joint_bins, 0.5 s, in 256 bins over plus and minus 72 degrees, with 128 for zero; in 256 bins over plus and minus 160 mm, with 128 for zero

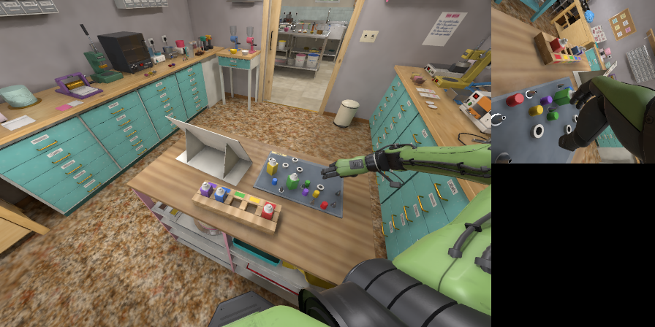R joints -45 101 75 48 32, 442 -512 150, 45 -6 -89, 27 96 8, 62, tips 15 8 124, 24 85 125, 6 84 125, -10 40 66. Torso joints 767. Base. Head -17 46. Camera 127 -24 683, 67 -21 -72, -30 -95 0

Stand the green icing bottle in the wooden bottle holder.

147 112 152 85 135 103 128 133 128 128 122 128 128 122 128 128 128 128 127 128 128 128 128 128
